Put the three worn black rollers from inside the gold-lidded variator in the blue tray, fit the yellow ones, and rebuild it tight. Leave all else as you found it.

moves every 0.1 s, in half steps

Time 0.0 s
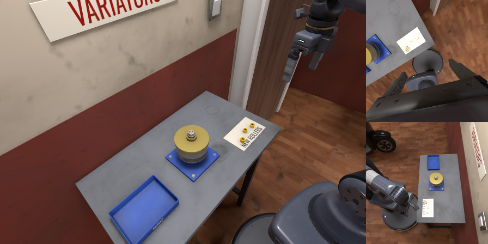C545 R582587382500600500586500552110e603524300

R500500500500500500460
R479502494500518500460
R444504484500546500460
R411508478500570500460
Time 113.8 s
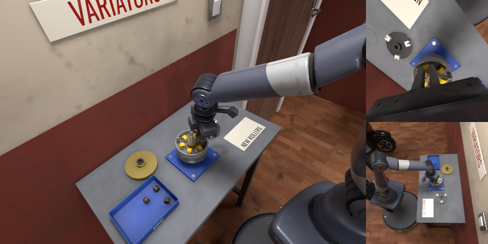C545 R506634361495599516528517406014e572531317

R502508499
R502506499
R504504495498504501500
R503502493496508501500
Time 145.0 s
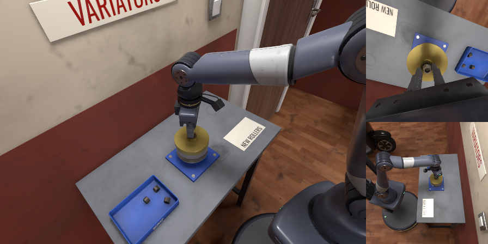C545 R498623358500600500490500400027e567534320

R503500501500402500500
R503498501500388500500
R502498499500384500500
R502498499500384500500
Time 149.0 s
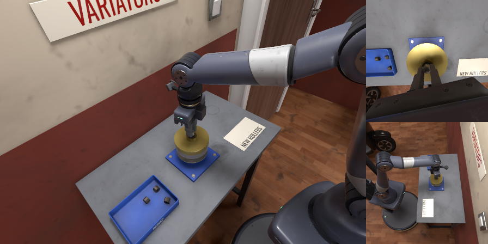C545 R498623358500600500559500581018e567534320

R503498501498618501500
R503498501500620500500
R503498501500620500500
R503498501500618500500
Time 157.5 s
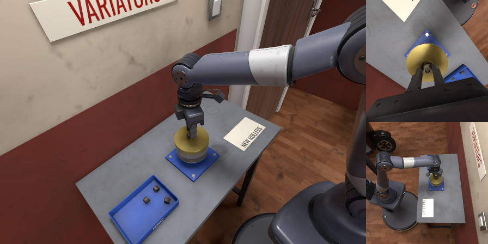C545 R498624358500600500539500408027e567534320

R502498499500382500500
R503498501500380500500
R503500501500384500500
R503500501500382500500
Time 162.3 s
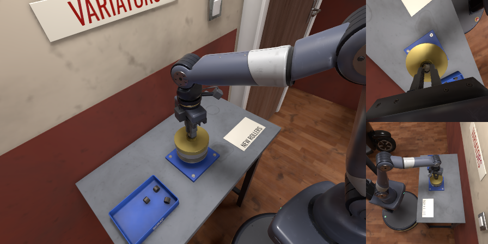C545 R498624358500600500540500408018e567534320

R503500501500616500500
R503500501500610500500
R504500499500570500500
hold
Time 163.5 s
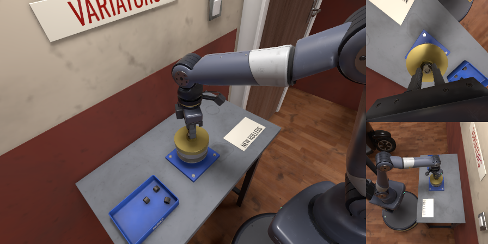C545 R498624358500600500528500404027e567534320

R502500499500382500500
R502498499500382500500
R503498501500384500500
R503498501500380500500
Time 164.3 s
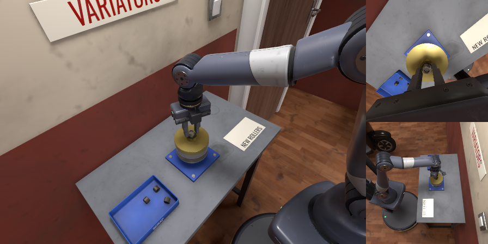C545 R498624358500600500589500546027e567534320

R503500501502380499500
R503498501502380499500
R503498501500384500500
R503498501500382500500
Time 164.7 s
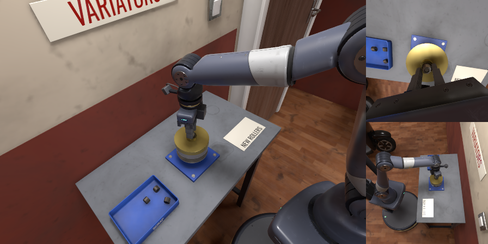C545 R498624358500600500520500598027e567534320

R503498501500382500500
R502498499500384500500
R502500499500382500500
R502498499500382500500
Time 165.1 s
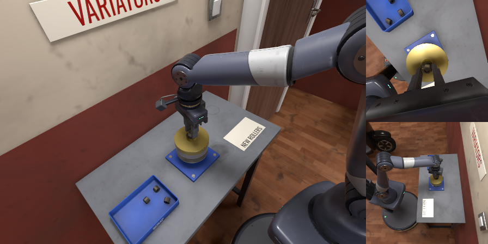C545 R498624358500600500437501578027e567534320

R503498501501384502500
R503498501501382502500
R503498501500380500500
R502500499502390499500
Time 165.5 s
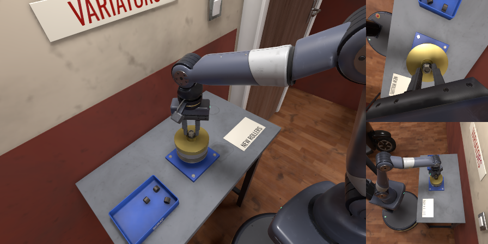C545 R498624358500600500400500502027e567534320

R502500499500432500500
R503498501500474500500
hold
hold
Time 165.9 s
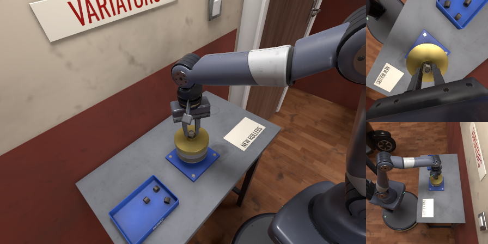C545 R498624358501600500402501481027e567534320

R502498499501508502473
R502498499501518502500
R502498499500544500500
R503500501498574501500
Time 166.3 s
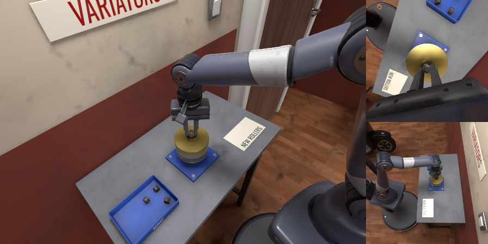C545 R498624358500600500400500506018e567534320

R503500501498594501500
R503500501500606500500
R503500501500610500500
R502500499500612500500
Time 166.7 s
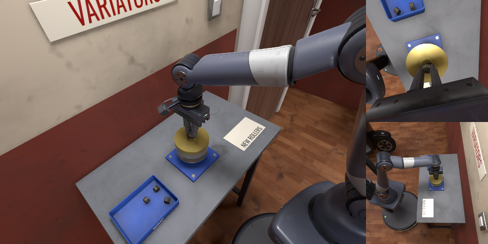C545 R498624358500600500434500575018e567534320

R502500499498610501500
R503500501498610501500
R503500501498612501500
R503500501498610501500
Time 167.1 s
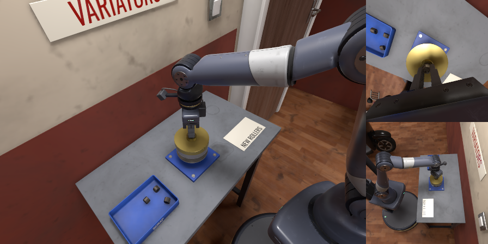C545 R498624358500600500510500600018e567534320

R503500501498612501500
R503500501498612501500
R503500501498610501500
R503500501498608501500
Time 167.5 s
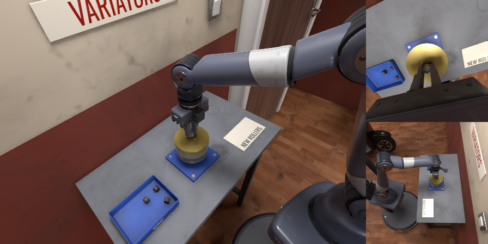C545 R498624358500600500574500567018e567534320

R503500501498610501500
R503500501498614501500
R503500501498612501500
R503500501498612501500
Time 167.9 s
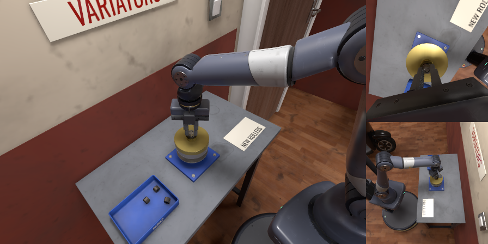C545 R498624358500600500600500491018e567534320

R503500501500610500500
R503500501500604500500
R503500501500568500500
hold
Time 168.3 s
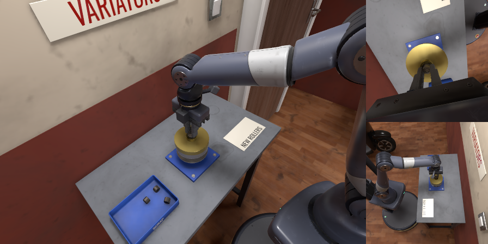C545 R498624358500600500572500430018e567534320

hold
hold
R503500501500504500517
hold
hold
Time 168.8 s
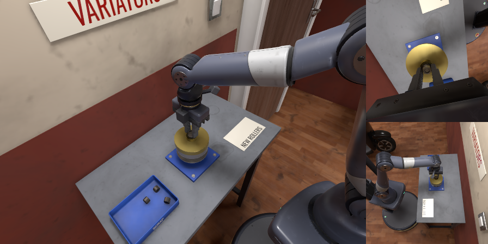C545 R498625358500600500571500430028e567534320

R502498499
hold
hold
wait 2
R503478501501500502540
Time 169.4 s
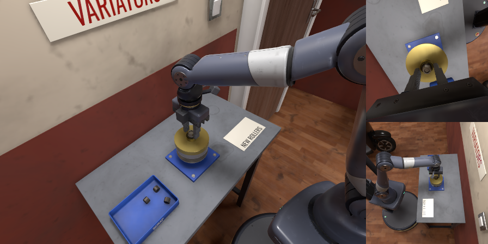C545 R498624358500600500570500429035e567534320

R504456499501500502540
R518436491500500500540
R534422482500500500540
R549416472500500500540
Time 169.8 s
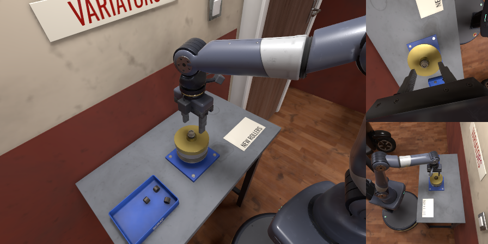C545 R501612356500600500570500429063e573531316

R558418468500500500540
R555436471500500500538
R548454475
R526478485
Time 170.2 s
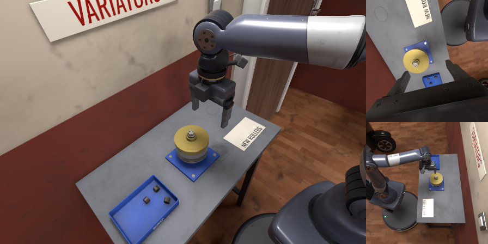C545 R512598350499600501570501429099e586527309

R509492496
hold
hold
R502500499
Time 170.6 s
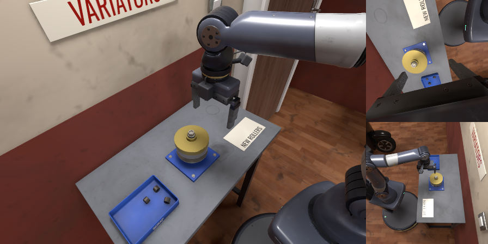C545 R513597350500600501570501429110e587526309

hold
hold
hold
hold
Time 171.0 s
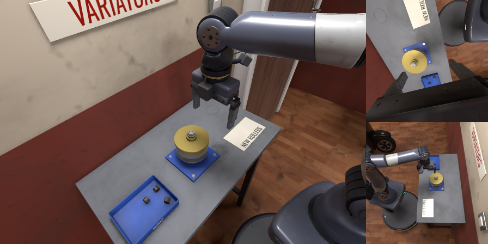C545 R513597350500600501570500429110e587526309

hold
hold
hold
hold
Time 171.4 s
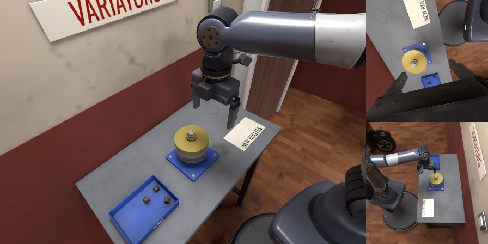C545 R513597350500600501570500429110e587526309

done
